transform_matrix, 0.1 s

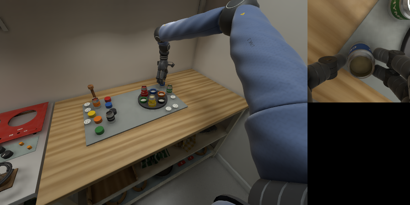R 965 -366 931, 0 0 -100, -71 71 1, 41, tips 0 -32 176, 15 32 178, -15 32 178. Base. Camera 140 -31 1433, 73 -23 -64, -30 -95 0
matrix: -0.708 -0.706 -0.004 0.965 -0.706 0.708 0.005 -0.366 -0.001 0.006 -1.000 0.931; gripper: 0.041; thumb: 0.000 -0.032 0.176; index: 0.015 0.032 0.178; middle: -0.015 0.032 0.178
base: 0.000 0.000 0.000

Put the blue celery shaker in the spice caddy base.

matrix: -0.708 -0.706 -0.003 0.965 -0.706 0.708 0.005 -0.366 -0.002 0.006 -1.000 0.930; gripper: 0.019; thumb: 0.000 -0.008 0.168; index: 0.015 0.013 0.173; middle: -0.015 0.013 0.173
